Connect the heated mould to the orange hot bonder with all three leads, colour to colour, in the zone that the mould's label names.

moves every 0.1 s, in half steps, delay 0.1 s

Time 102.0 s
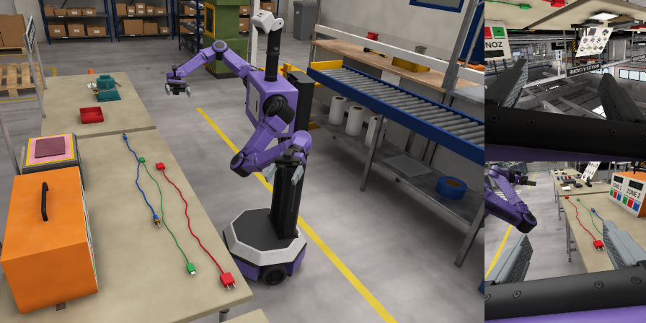C530 R429651690529507404405486471094e474617792 L543665516456529415583476449094e511700601

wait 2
L497498498499502506500
L490496497500504516500
L481492493500506528500e478480498
L472486492500508539500e471474499
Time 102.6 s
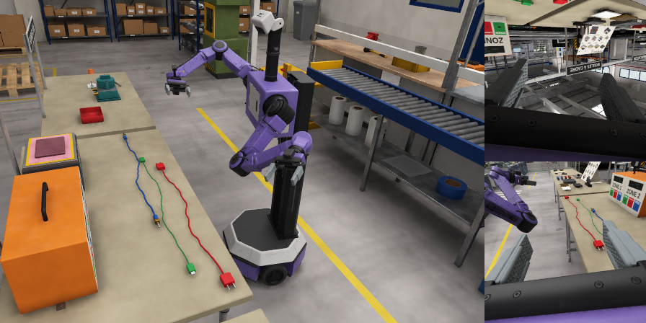C530 R429651690529507404405486471094e474617792 L541665515453525416583482448094e509698600

L464478490498510550500e462464498
L460470490497512563500e454452495
L457460490497516575500e446440496
L456450492495520586500e444428497
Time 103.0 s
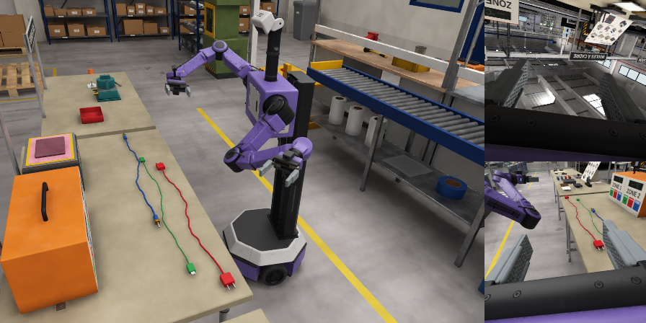C530 R429651690529507404405486471094e474617792 L535660514441505419581510442094e502690600

L458438496493524596500e444416497
L463430499492526607500e442404500
L472420504491530616500e446394500
L485416510489532624500e450380502
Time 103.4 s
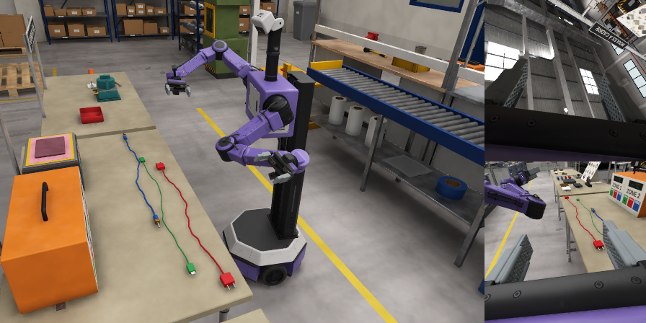C530 R429651690529507404405486471094e474617792 L528649513440463429551550430094e492674600

L501412514485536629500e457374505
L516416519480536635500e467366508
L532426524476536637500e477360512
L546448528474534641500e490352513
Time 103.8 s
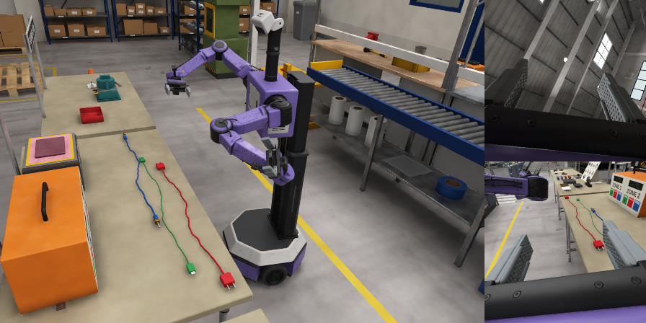C530 R429651690529507404405486471094e474617792 L529634516475420446487558420094e486652601

L557478530475528639500e503352514
L560516529481516633500e519352511
L554554530493504624500e534356509
L539592533509496617500e548362506
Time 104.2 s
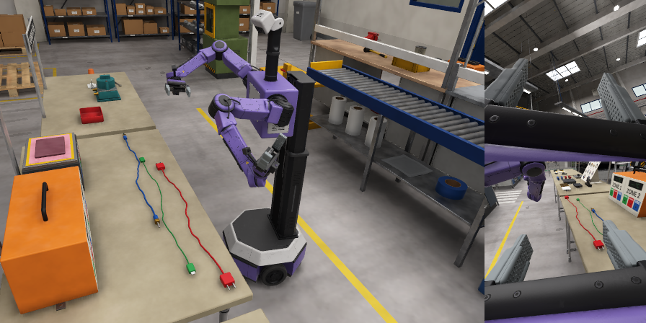C530 R429651690529507404405486471094e474617792 L539634521538419456444518419094e488626603

L514618539524492608500e558372505
L484630546537492597500e568382503
L454626557545496588500e575392503
L430612565548502580500e579402505
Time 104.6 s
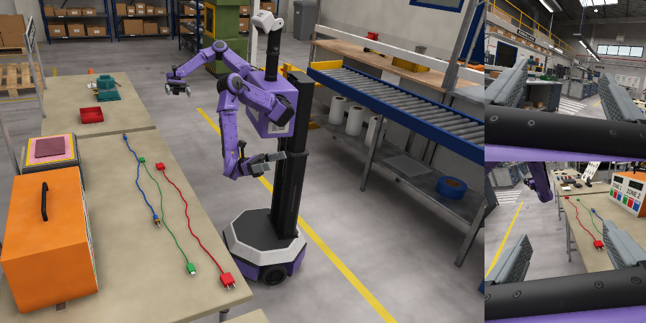C530 R429651690529507404405486471094e474617792 L538656529577464448443498418094e499605604

L412590573546506574500e580414506
L404568575541510567500e579426505
L403548577538512560500e576436506
L409530574533514550500
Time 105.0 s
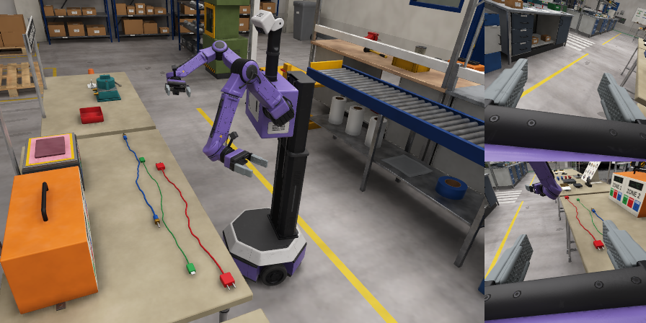C530 R429651690529507404405486471094e474617792 L522669542579513441441494420094e512591605

L418516567528514543500
L433506558523512535500
L446500547518510527500
L463498534514508520500
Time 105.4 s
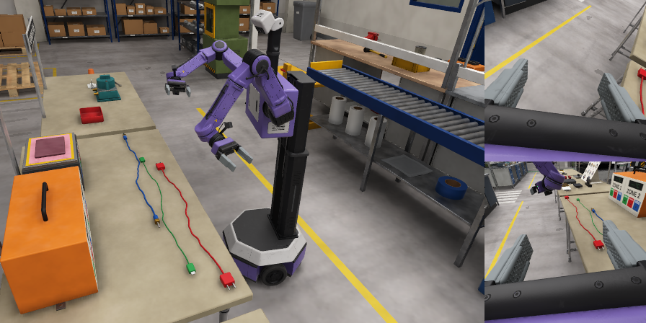C530 R429651690529507404405486471094e474617792 L509671553568540439436491423094e522585606

L479498520507506511500
L490500508
L496500502502502501500
hold
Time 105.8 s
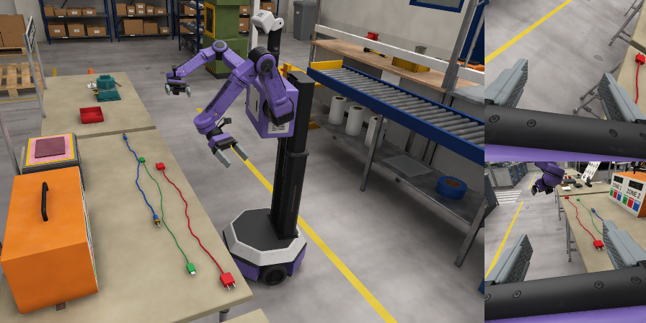C530 R429651690529507404405486471094e474617792 L506670556564545438435490425094e525584605

hold
L503500499
hold
R511504502501494505500
R537514504503482518500
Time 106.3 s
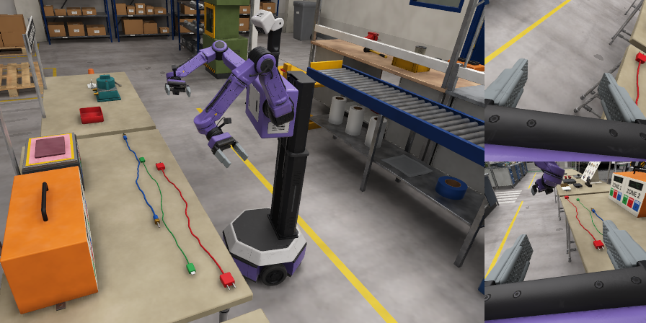C530 R429651690529507404405486471094e474617792 L506671556564546438435490425094e525584605

R574530512508460537500
R611552529513436557500 L500500500
R635576558517410573500
R642598597518386583500e503480488
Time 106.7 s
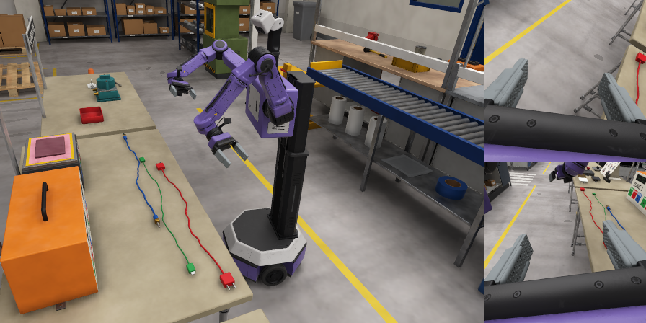C530 R442656693548521415421467447094e474615791 L506671556564546438435490425094e525584605

R626612643522364588500e504480486
R589612686527348584500e505476484
R536596715533338573500e504472481
R482564725540336561500e503470479
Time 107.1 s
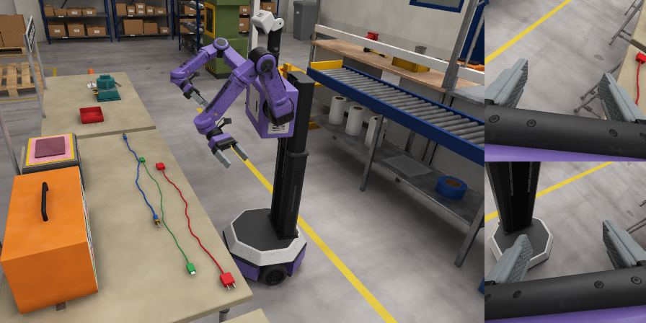C530 R462675717574562473504456410094e475611790 L506671556564546438435490425094e525584605

R433524712548342548500e505470480
R401486683555356537500e506472478
R390458644556378527500e505476480
R399446602550404518500
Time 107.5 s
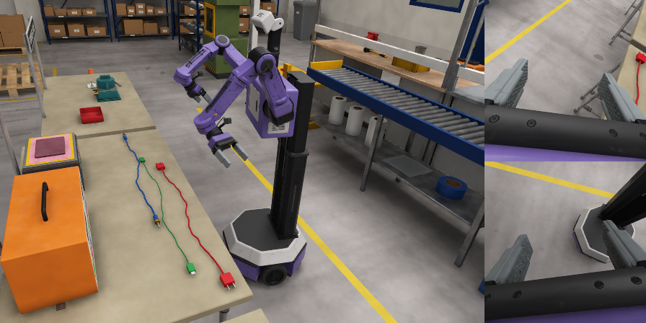C530 R452679752542576550583489446094e476607787 L506671556564546438435490425094e525584605

R422450563539432512500
R452466534526460507500
hold
R492494505
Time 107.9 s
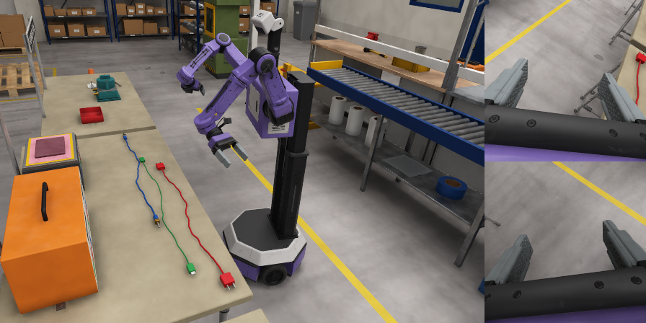C530 R439672763513564576598504481094e477605785 L506671556564546438435490425094e525584605

hold
hold
B500500501
B501500508
B503500518
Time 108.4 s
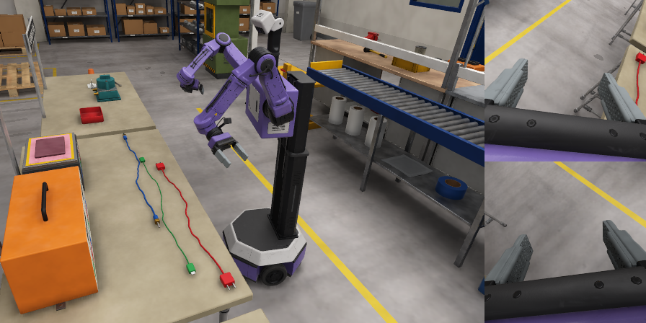C530 R439671764512563577598504482094e476605785 L506671556564546438435490425094e525584605

B505500531
L502502497 B507500541
L502502497500498500500 B509500551
R500500497 B511501560
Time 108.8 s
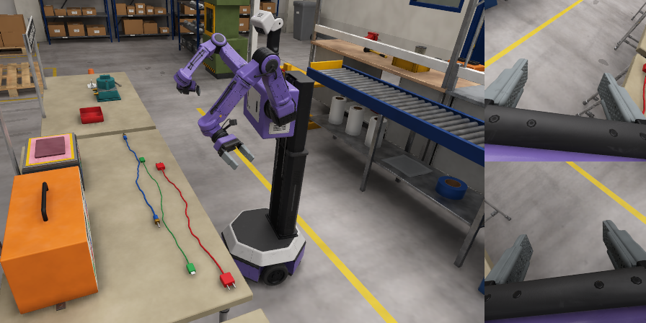C530 R431671752505563577599504491094e465605775 L516671551569545444442490419094e532584602

R500500497 B512501568
L501500498 B513501575
B514501580
R501498499 B515501584
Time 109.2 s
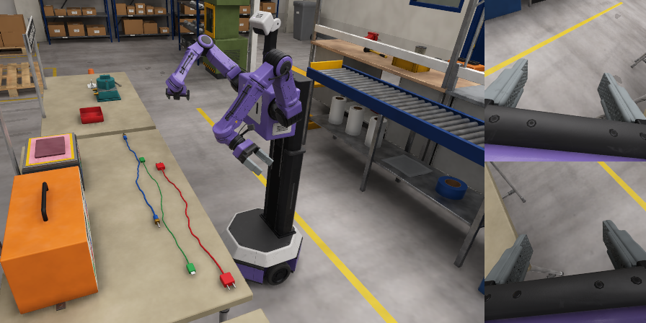C530 R417671726490563577599504510094e445605754 L540671545579545459459490409094e546584597

B515501586
B515501587
R502500499 B515501587
B515501585
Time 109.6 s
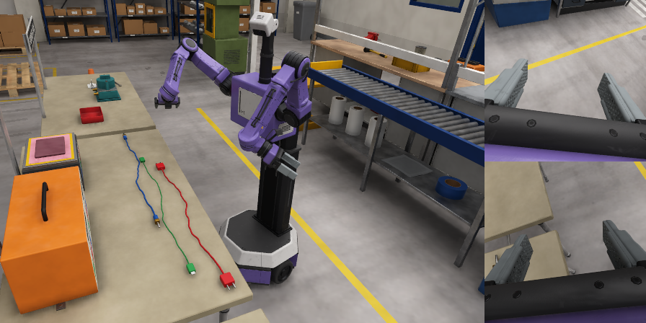C530 R408671690472563572594504533094e429605723 L570671543587545479482490402094e564584596

B514501581
R500500500 B513501575
B512501568
B511501560
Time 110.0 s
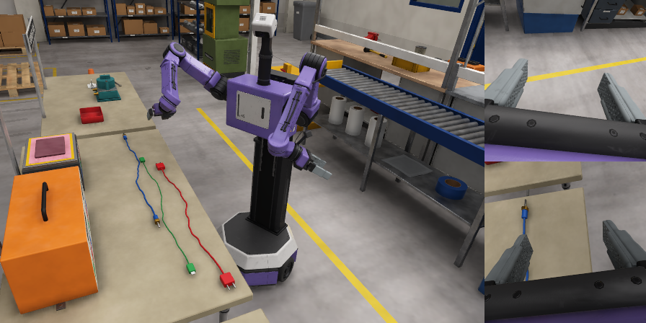C530 R407671656457563565585504553094e420605694 L597671548589546499503490401094e579584598

R499500502 B509501552
L498500500 B507500542
R499500504 B505500531
B504500519
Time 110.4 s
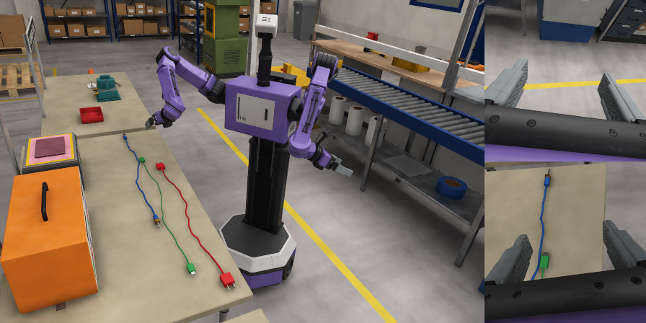C530 R410671635448563558577504564094e418605676 L613671554588546511517490402094e588584601

R499500504 L498498500
R499500504 L496498501 B505500495
B513500480
B524499464
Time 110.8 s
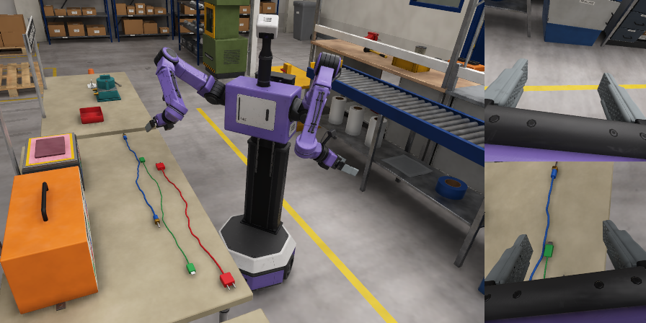C530 R411671632447563557576504565094e417605675 L615671554588546512519490402094e586584599

L493502493502502500500 B534499449
R493504495 B542498438
B549497429
R497500503 L496498499 B553496421
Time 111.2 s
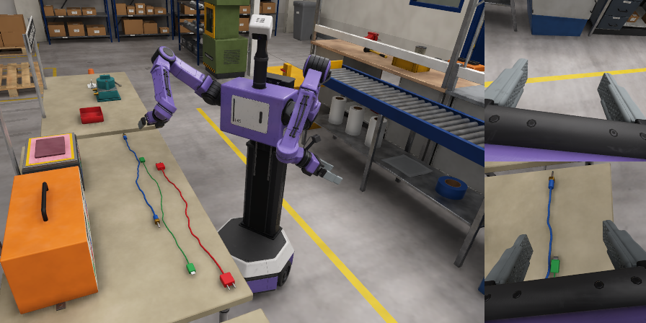C530 R398671638456563564584504554094e410605681 L589671532589546499504491400094e565584578

B555496419
B555496420
B553496424
B549497429
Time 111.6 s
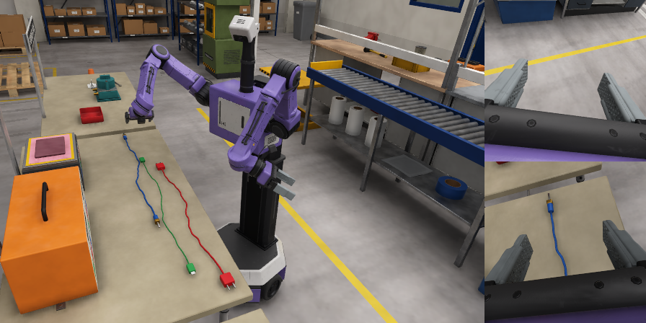C530 R381671652471563572594504534094e402605691 L543671506587546479481491402094e530584556

B543497437
B536498448
L505498504498500501500 B526499461
R503498500 B516499478
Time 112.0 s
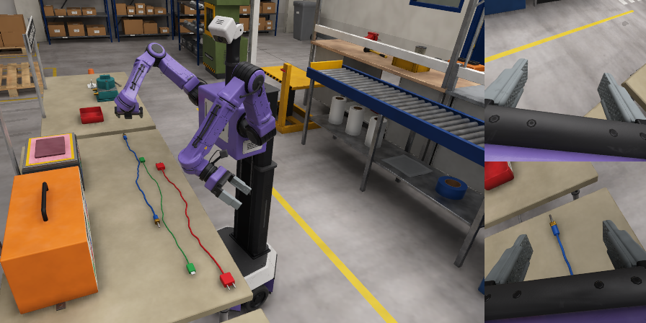C530 R370672665484563576598504517094e398605699 L505671493582545465465491407094e504584546

R506498498 L508500501
R506496498 L510500499e495498504
hold
hold
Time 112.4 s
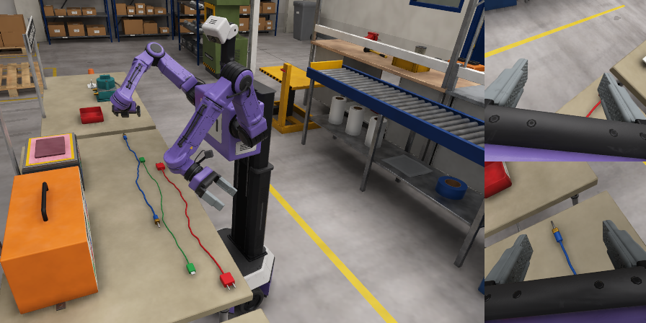C530 R369671666486563576599504515094e398604699 L500671492581546463463490408094e501584545

hold
hold
hold
hold
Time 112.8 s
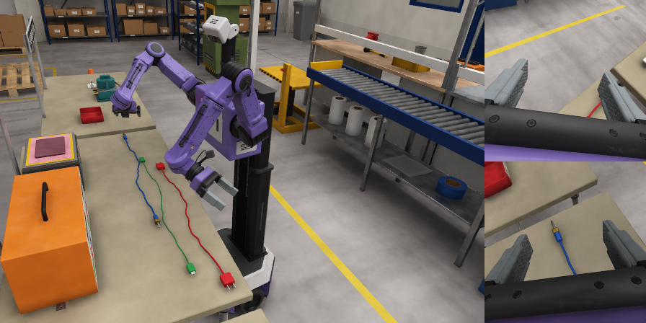C530 R369671666486563576599504515094e398604699 L500671492581545463463490408094e501584546

hold
hold
hold
E490510
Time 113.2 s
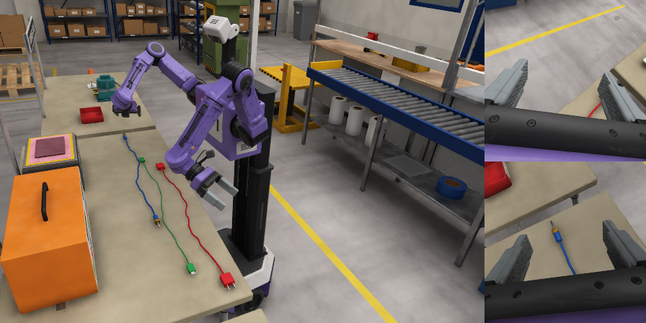C530 R369671666486563576599504515094e398604699 L500671492581546463463490408094e501584546

E472530
E454549
E452551
E466537
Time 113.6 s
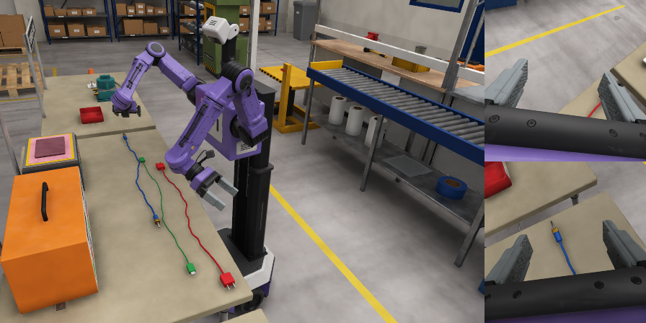C530 R369671666486563576599504515094e398604699 L500671492581546463463490408094e501584546

hold
hold
hold
hold
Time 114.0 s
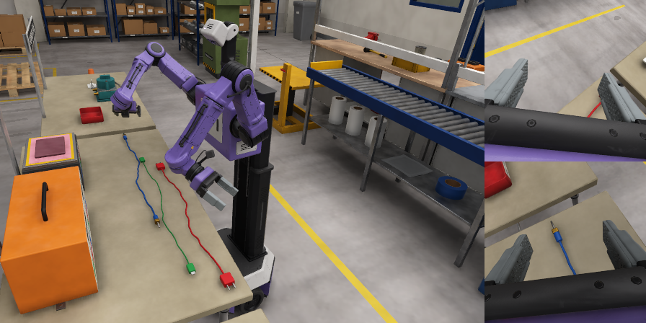C530 R369671666486563576599504515094e398604699 L500671492581546463463490408094e501584546

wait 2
R496504505500498500500 L479504507502508501500
R492508509501494498500e499504507 L455508515503516503500
R486516517501490498500e500506513 L422516527506526502500
R481520523503488500460e500506516 L400520535506532502460
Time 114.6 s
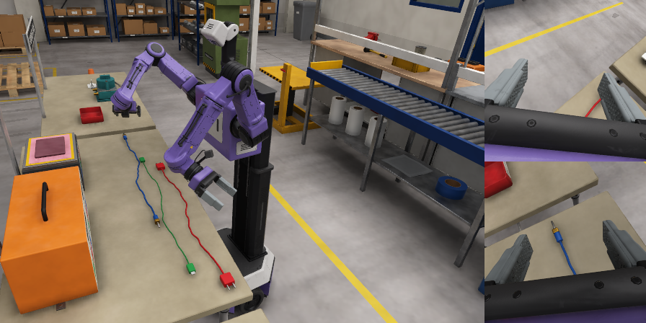C530 R368672667485563576599504517094e398605700 L496672493578547459458491410094e499584546

R477524528503488500460e499510520 L386524539507536503460
R477524528504486498469e498514519 L381526540507538503469
R479526526503486497500e496520525 L381530540507540503500
R479528526503486500500 L378532540509540502500
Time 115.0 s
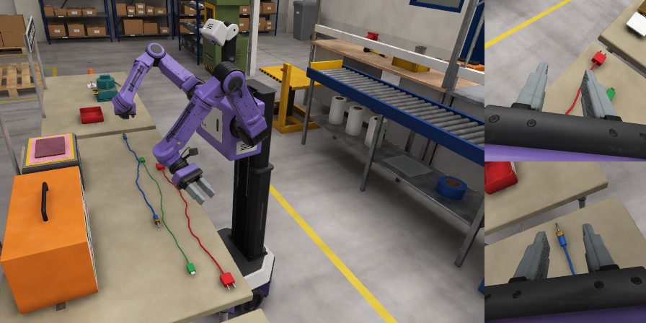C530 R365676672479561576597503524046e397607704 L476676500567550445440494420046e491586548

R479532526503486500500e495528529 L379534542509540502500
R480534528503486500500e496526525 L379534542509540502500
R479538526504486498500e496528525 L379538542509540502500
R480540525503486500500 L382542541509540502500
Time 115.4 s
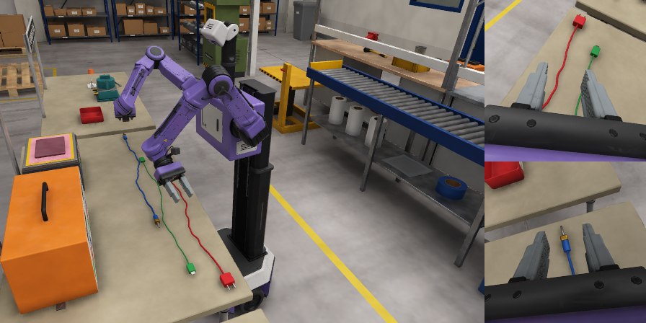C530 R361682677473560575595502532046e397612708 L455681507553553433423497436046e481591551

R480550525503488500500 L389552539510536500500
R482554522503488500500 L398556534507534501500
R486556517501492498500 L423558525506526499500
R492552509501494498500 L448554517504518501500
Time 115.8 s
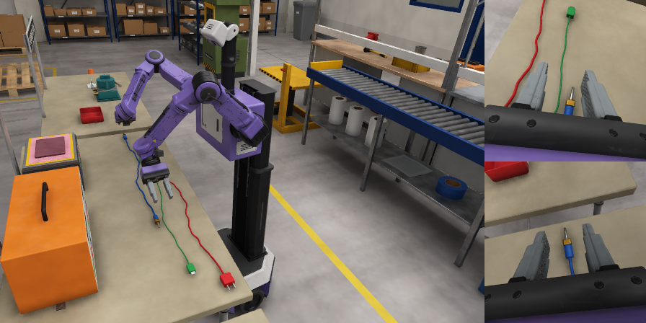C530 R357690681468559574592500539046e395620712 L437690514538556427411500454046e472598552

R496536505 L475536508
hold
hold
hold
